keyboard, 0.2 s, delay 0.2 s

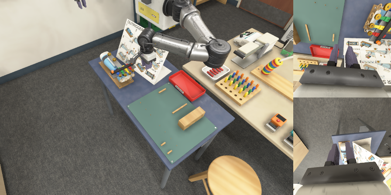R -446 586 1228, 0 100 0, 77 0 64, 20. L -2 675 729, 0 100 0, -58 0 81, 23. Base. Camera 927, 0 80 60, 100 1 0

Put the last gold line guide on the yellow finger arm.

esc
